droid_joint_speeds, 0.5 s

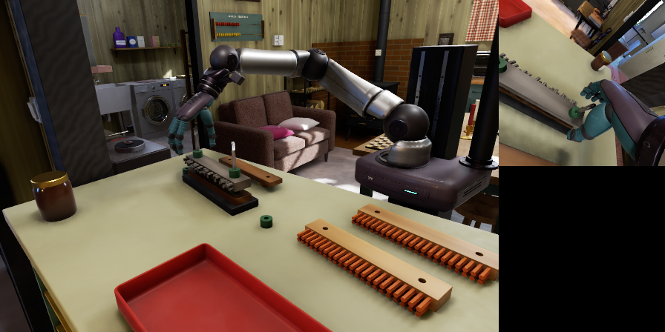R joints 81 63 92 81 -65 59 2, 571 -282 1057, 0 0 -100, 100 0 0, 81, tips 15 -1 125, 21 94 126, 4 95 126, -12 95 121, -27 95 106. Torso joints 656. Base. Camera 916 449 1294, -54 -77 -35, -81 59 -4

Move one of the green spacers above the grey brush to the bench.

[0.00, 0.01, -0.03, 0.02, -0.01, -0.04, 0.00, 0.16, 0.000, 0.000, 0.000, 0.000, 0.000, 0.000, 0.000, 0.000, 0.000, 0.000, 0.000, 0.000, 0.000, 0.000, 0.000, 0.000, 0.000, 0.000, 0.000]
